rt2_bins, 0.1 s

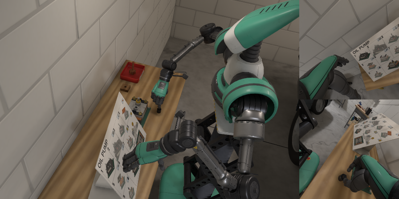R 322 -145 61, 0 0 -100, 28 96 0, 10, tips 16 29 123, 16 65 125, 7 43 73, -10 40 65, -21 39 59. L 372 465 342, 0 0 -100, -100 0 0, 96, tips 15 12 123, 21 -106 124, 4 -106 125, -13 -107 122, -28 -104 102. Base. Camera 390 1023 1132, 0 -74 -67, -99 -9 11

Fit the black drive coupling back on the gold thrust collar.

0 128 128 127 128 128 128 217 128 128 128 128 128 128 128 128 128 128 128 128 128 128 128 128 128 128 128 128 128 0 128 128 128 128 128 128 128 128 128 128 128 128 128 128 128 128 128 128
